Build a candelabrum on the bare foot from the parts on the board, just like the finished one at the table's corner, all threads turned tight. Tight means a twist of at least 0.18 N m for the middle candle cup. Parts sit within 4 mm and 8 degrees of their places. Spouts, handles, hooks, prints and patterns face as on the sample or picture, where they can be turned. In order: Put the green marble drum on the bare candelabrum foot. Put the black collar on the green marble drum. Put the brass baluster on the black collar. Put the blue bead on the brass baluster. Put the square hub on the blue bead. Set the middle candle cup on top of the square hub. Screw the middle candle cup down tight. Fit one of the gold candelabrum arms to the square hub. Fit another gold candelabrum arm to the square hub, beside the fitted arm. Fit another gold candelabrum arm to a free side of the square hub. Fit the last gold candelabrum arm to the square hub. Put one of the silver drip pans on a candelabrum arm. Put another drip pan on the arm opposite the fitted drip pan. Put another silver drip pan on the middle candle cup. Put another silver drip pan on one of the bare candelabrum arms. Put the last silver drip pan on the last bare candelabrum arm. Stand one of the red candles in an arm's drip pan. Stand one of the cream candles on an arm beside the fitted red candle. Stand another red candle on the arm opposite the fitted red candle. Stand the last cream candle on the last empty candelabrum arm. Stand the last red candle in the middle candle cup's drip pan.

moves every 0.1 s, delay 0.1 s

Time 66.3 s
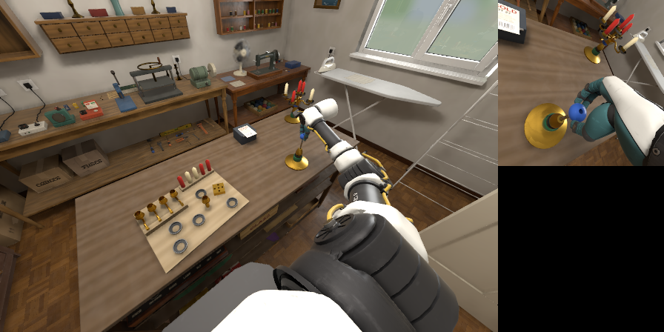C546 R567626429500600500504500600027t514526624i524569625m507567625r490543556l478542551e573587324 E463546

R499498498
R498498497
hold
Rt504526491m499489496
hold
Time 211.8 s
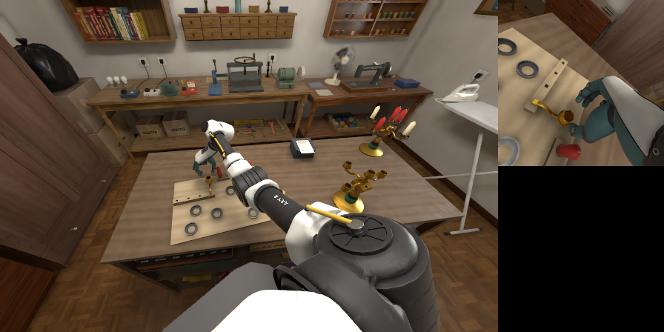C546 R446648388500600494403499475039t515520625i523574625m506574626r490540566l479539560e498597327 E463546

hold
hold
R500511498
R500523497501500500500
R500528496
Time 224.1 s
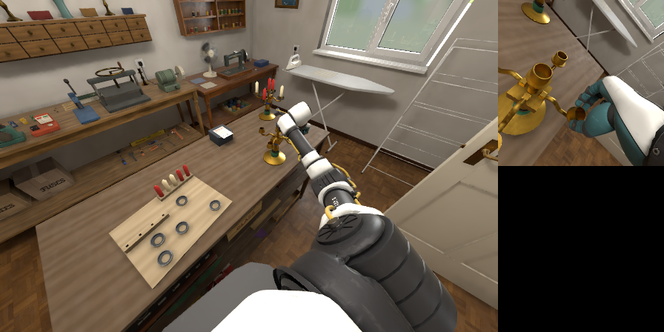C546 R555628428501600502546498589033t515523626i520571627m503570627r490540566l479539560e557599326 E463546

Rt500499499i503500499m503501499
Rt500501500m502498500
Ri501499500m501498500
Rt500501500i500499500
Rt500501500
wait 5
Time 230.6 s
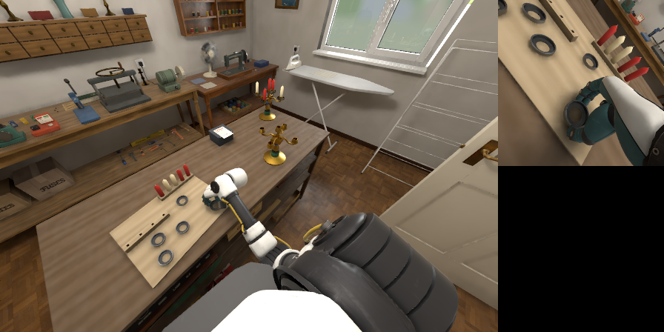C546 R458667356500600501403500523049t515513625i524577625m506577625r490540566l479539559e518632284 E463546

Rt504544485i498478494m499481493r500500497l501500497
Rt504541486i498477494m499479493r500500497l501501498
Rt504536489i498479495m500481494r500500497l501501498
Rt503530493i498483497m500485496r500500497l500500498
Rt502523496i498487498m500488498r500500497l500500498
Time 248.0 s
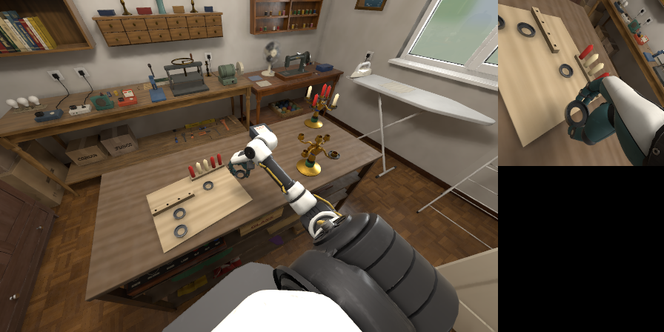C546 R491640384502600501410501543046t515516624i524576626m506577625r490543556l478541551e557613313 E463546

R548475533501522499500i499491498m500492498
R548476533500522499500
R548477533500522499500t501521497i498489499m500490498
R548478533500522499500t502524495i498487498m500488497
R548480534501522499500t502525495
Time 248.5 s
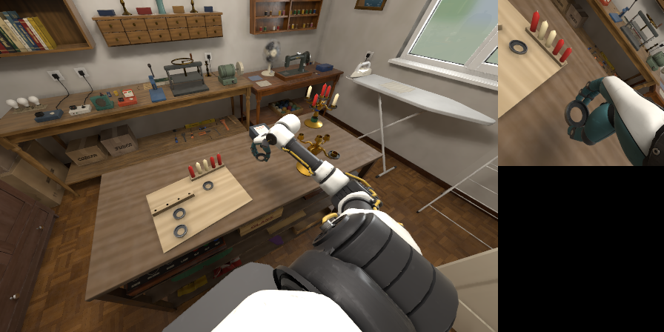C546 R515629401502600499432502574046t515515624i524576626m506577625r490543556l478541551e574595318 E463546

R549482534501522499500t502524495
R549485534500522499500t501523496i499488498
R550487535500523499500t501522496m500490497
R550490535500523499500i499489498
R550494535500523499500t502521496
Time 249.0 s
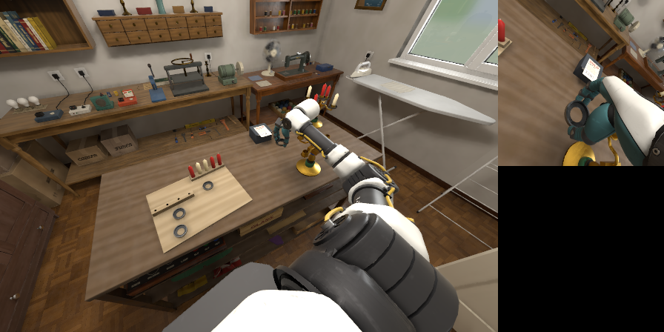C546 R540621419503600498466503594046t515515624i524576626m506577625r490543556l478541551e574588323 E463546

R549498534500522499500t502520496i498490498m500491498
R546501532500521499500
R538503526500518498500
R527504519500513498500t502522496i499489498m500490497
R513502509500507498500t502524495i499488498m500489497
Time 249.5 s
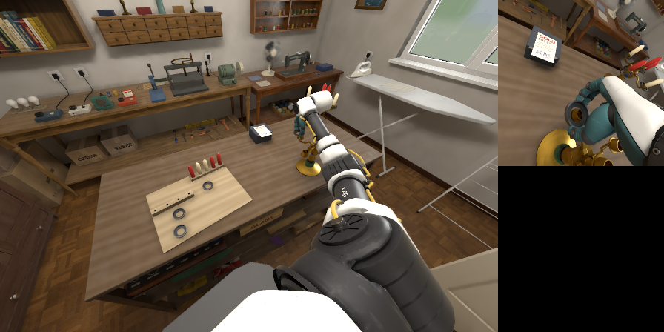C546 R564621434502600496501504600046t515515624i524576625m507577625r490543556l478541551e559586333 E463546

R503500502
hold
R499498497t502523496
hold
R499500497501500500500
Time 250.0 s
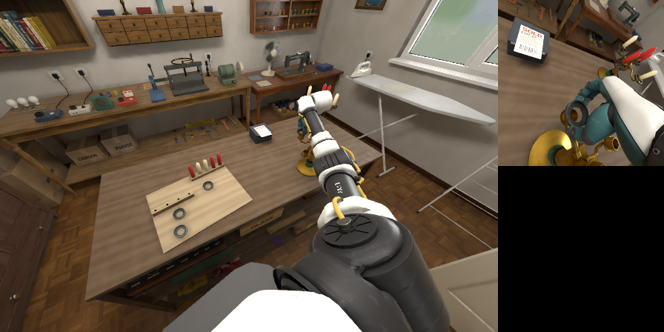C546 R566622436503600496505504600046t515515624i524576625m507577625r490543556l478541551e557586334 E463546

R498504496t502521496i498489498m499490497
R498507495
R498508496501500501500t502520497m500491498
R499510497t502521496
R500512497
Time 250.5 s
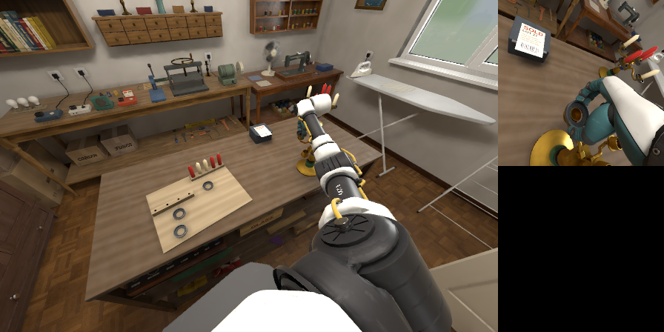C546 R565626436503600498505502600046t515515624i524576625m506576625r490543556l478541551e558588332 E463546

R500510497t501522496m500490498
hold
R500499498
hold
hold
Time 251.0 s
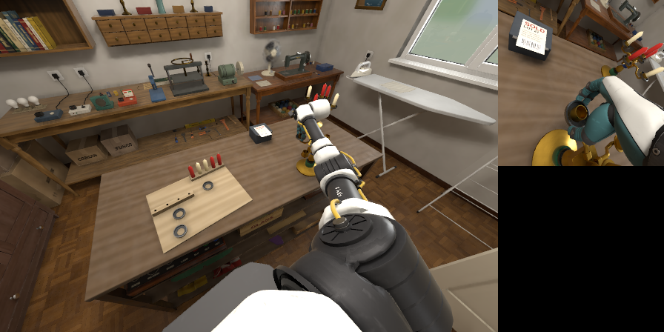C546 R566630436503600498505502600046t515515624i524576625m506577625r490543556l478541551e558589332 E463546

hold
hold
hold
R500497497
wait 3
Rt501511499i500494499m500495499
Rt500501500i500500501m500499500
Rt500498500i500502500m500502500
Rt500496500i499504500m500504500
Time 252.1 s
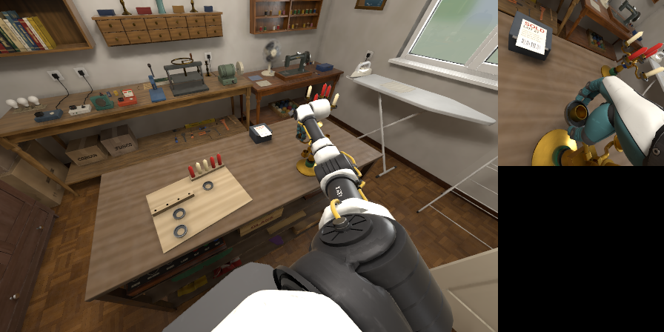C546 R566629436503600498505502600049t515514625i524577626m506578626r490543556l478541551e558589332 E463546

Rt500495500i499506499m500505500r500499502l500499501
Rt500497500m500504500r500499504l500499504
R499498498t500499500l500499503
Rr500499506l501499505
Rt500501500l501499504
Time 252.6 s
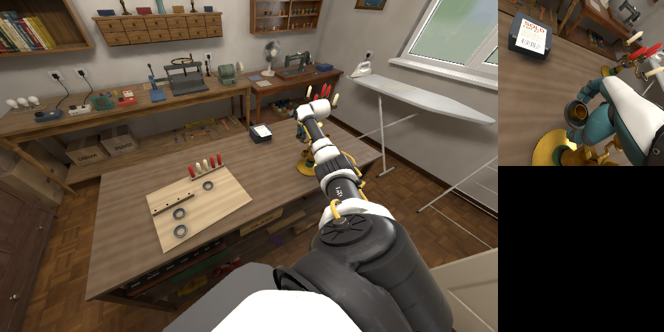C546 R566630436503600498505502600059t515510624i523583625m507583626r490541560l478540554e558589332 E463546

Ri500499500r500499505l501499504
Rr500500502
Rr500500502
Rl500500501
R499496497t500498500i500502500m500502500
R499485498
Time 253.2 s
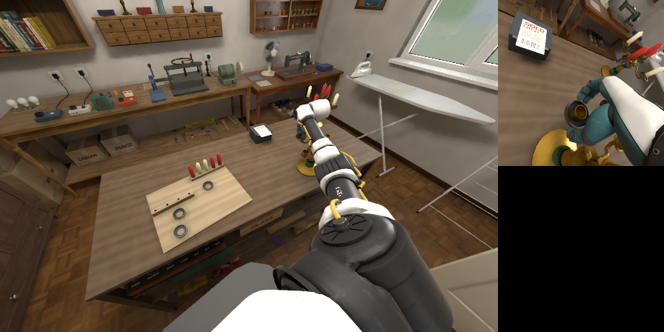C546 R565629436503600498505502600058t515510624i523583625m507584626r490540566l478539560e558589332 E463546

R495474496500498500500
R479478487500490500500
R461493474500481500500
R449505465500476500500
R445508463500474501500
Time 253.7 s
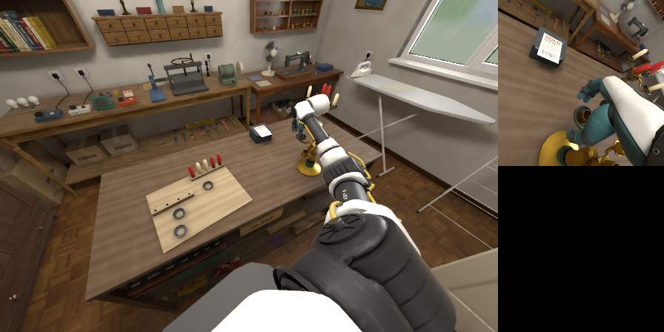C546 R553624428504600499483502599061t515509624i523585625m507585626r490540566l478539560e568591326 E463546

R444510463500473501500
R443510464500473501500
R443511463499473501500
R443510464499473501500
R443510464499473501500
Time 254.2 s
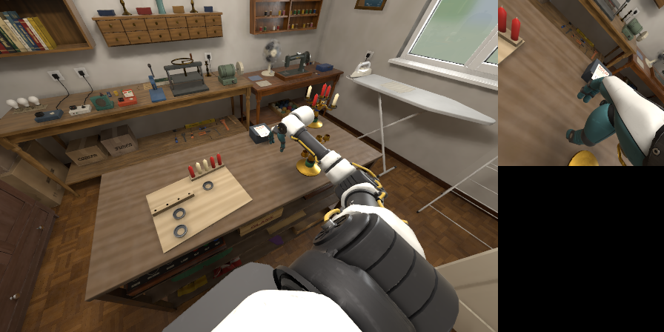C546 R525630411504600500441502581061t515509624i523585625m507585626r490540566l478539560e571596320 E463546

R443510464500473501500
R443510464500473501500
R444509465500473501500
R444509465499474501500
R444510465499474501500
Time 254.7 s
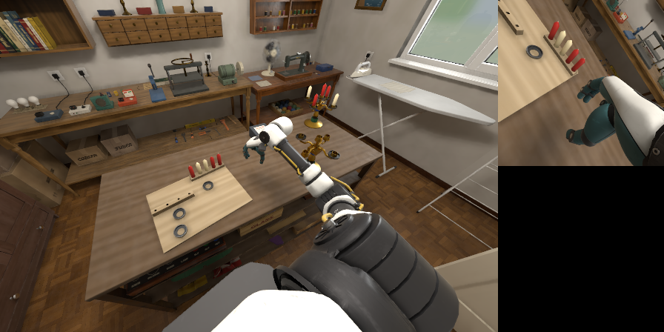C546 R497635393502600501411501546061t515509624i523585625m507585626r490540566l478539560e557609317 E463546

R445510465499474501500
R444510465500473501500
R445510465500473500500
R445511465500474500500
R445511465499474500500
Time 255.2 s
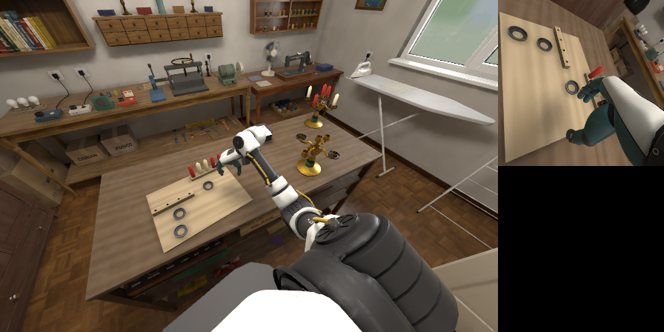C546 R470641377501600501400501502061t515509624i523585625m507585626r490540566l478539560e529619313 E463546

R445512464499474500500
R445512465500474500500
R445513464500474500500
R446513465500474500500
R446514465499474500500
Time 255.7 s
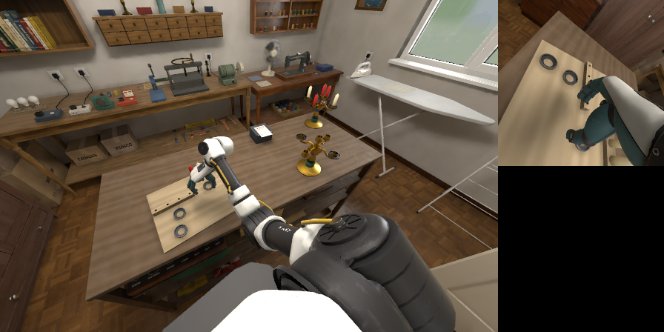C546 R443648360501600501409501458061t515509624i523585625m507585626r490540566l478539560e500618305 E463546

R448515466499475501500
R451514468500476501500
R460511474500481501500
R470508480500486500500
R484504489500492500500
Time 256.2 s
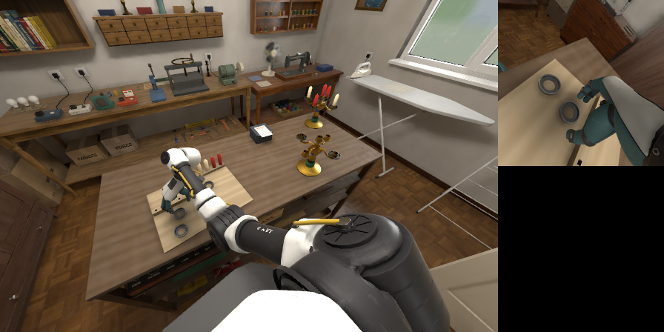C546 R421656346500600499430500428061t515509624i523585625m507585626r490540566l478539560e481608302 E463546

hold
R500498499
hold
hold
hold
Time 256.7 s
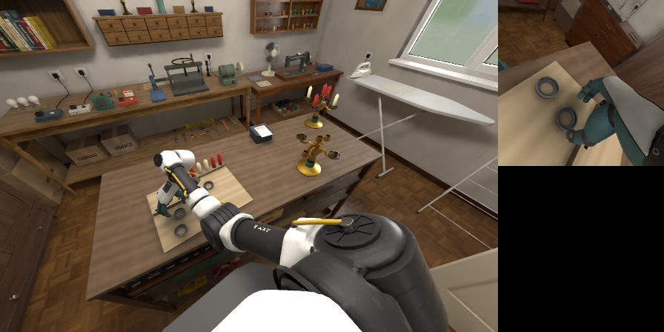C546 R419656345500600500433500426061t515509624i523585625m507585626r490540566l478539560e480606302 E463546

hold
R500499500
hold
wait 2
R500512499501500500500
R500524498
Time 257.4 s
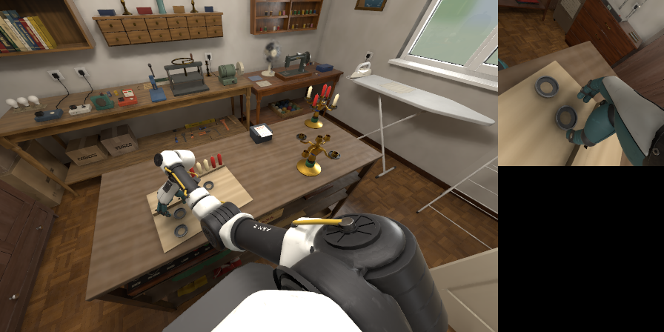C546 R419657345500600500432500426061t515509624i523585625m507585626r490540566l478539560e480606303 E463546

R500529498
R499522499
R499512499
R500504498
hold
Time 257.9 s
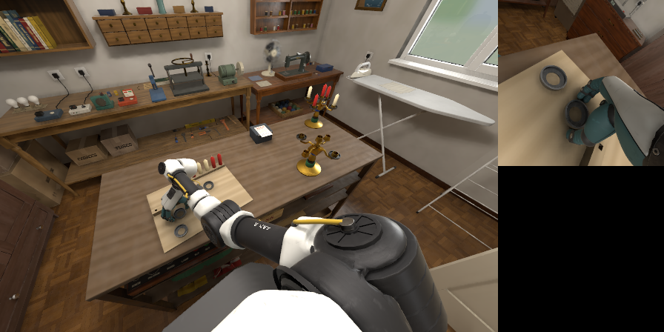C546 R419667345500600500433500426061t515509624i523585625m507585625r490540566l478539560e480606304 E463546

hold
hold
Rt500505500i500495500m500495500
hold
Rt500505500i500495500m500495500
Rt500504500i500495500m500495500
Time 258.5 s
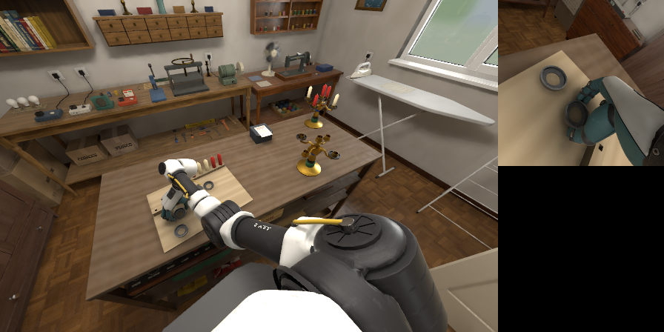C546 R419667345500600500432500426053t515513625i523579625m506582625r490540566l478539560e480606304 E463546

Rt500504500i500495500m500495500
Rt500499500i501500500m500495500
Ri500501500m500495500
Rt500508499i500496500m500497499r500500499
Rt502527495i499487498m500488497r500500497l501501498
Rt504542488i498479496m499481494
Rt504543485i498476494m499479493r500500497l501500497
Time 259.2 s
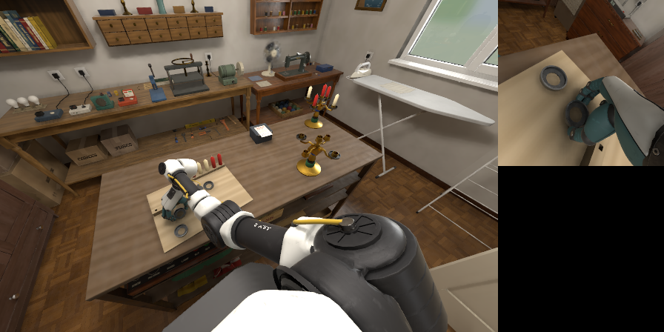C546 R419667345500600500432500426047t515516624i524577625m507578625r490541565l479539559e480606304 E463546

R500499499i498475494m499478493r500500497l501500497
Rt503538488i498477495m500479494
Rt502532491i497481496m500483495r500500497l500500498
Rt502525494i497485497m500487497l500500498
Rt501518496i498489498m500491498r500501497l500500498
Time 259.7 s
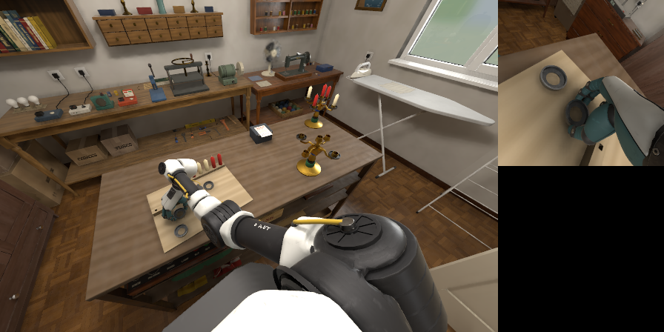C546 R419667345500600500432500426046t515517624i525577625m506577625r490540560l479540555e480606304 E463546

R501493500500501500500t501513498i499491499m501493499r500501497l500501498
R504482503500503500500t501510499i499493499m501495499l500501498
R514474511500510500500t501508499i499494499r500501498
R529475524501521500500t501514498i499492499m500493498l500501499
R543478534500530500500t502523496i498488498m500490497r500501500
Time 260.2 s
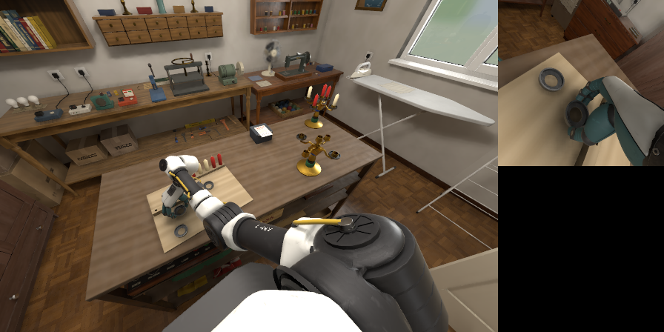C546 R423661348500600500426500433048t515514624i524576625m507577625r490542557l478541552e486611303 E463546

R549478538500533500500t503532492i498484497m499486496
R550477538500534500500t503533492i498483497m499485496r499501499
R549476536500534500500
R549475534500535500500t502530493i498484497m500486497
R551474533500535500500t502528494i498486497m500488497
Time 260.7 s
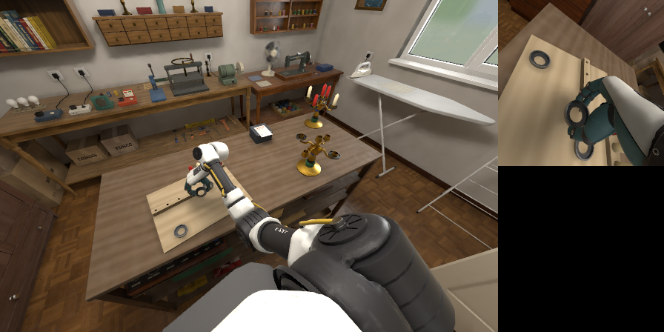C546 R447650367500600500401500484046t515515624i524576626m506576625r489543556l478541551e509620306 E463546

R552475532500534499500t502524496i498488498m500490498l500500499
R552474531500534499500t501520496i499490498m501492498
R552474530500534500500t501518497i499491498m501493498
R552473529500534500500t501516498i499492499
R553474528500534500500t501517497i499491498
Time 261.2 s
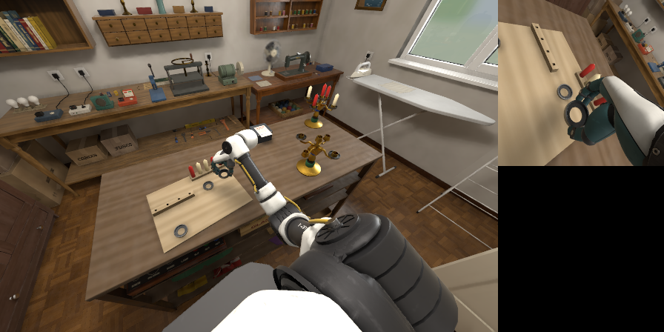C546 R473638383500600500409500542047t515515624i524576625m507577625r489543556l478542551e533620312 E463546

R555473527500535500500t501521496i499489498m500491498
R555475525500535500500t502524496i498488498m500490498
R556475524500535499500t502526495i498487498m499488497
R555477522500535499500i498486498
R556476522500535500500
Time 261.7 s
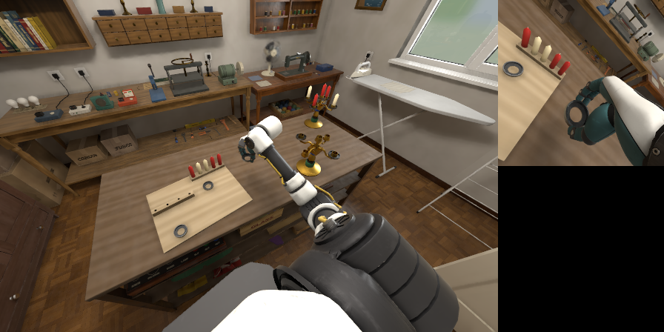C546 R501626397500600500449500586046t515516624i524576625m506577625r489543556l478541551e555610317 E463546

R557478521500535500500t502525495
R558479520500535499500t502523495i499487497m500489497
R558481518500535499500
R558483517500534499500t501521496i499488498m500490498
R559485516501534500500t501522496i498489498
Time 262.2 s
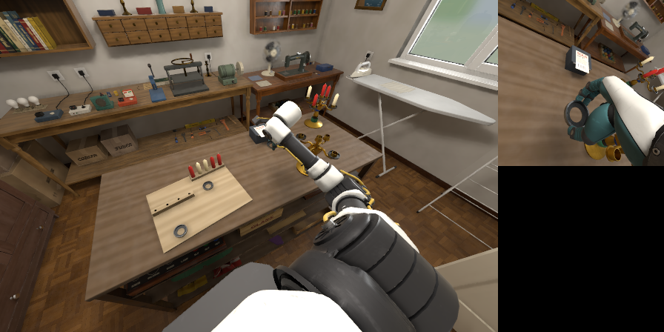C546 R529616407500600499507501600046t515515624i524576625m506576625r489543556l478541551e570597320 E463546

R559487515501535500500
R560489513500535499500
R560492512500535499500
R560494511500534499500
R560497510500534500500
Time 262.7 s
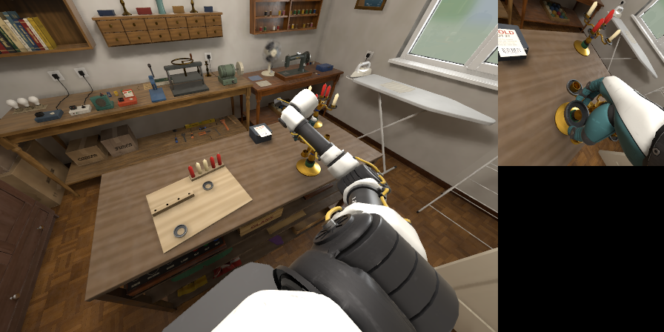C546 R560612415500600500562500578046t515515624i524576625m506577626r489543556l478541551e572589324 E463546

R553500507500530500500
R543502504500524499500
R527501502500515499500
R512500500500507499500
hold
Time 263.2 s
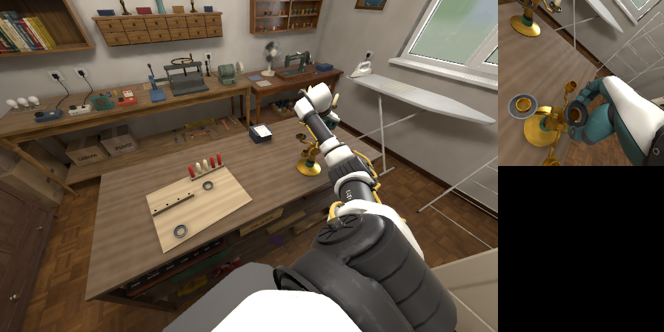C546 R582612418500600500588500547046t515515624i524576625m506577626r489543556l478541551e566588328 E463546

hold
R498498498500500500500
hold
R499499498
R499502499500500499500
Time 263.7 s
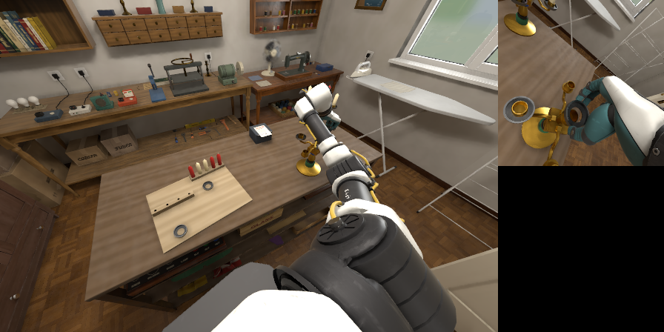C546 R582612418500600500589500546046t515515624i524576625m506577626r489543556l478541551e566588329 E463546

R498506499
R497508499500500499500
R498509498
R499511498
R499512498
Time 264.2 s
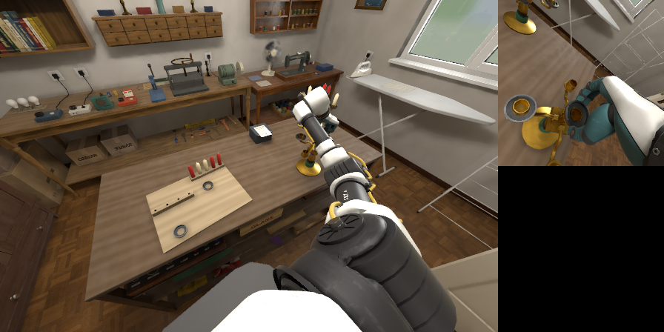C546 R581616418502600499589499546046t515515624i523576625m506577626r489543556l478541551e565590328 E463546

R499508498
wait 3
R499499499t500511499i499494499m500495499
Rt500499500i500499500m500499500
Rt500498500i500502500m500502500
Rt500496500i500504500m500504500
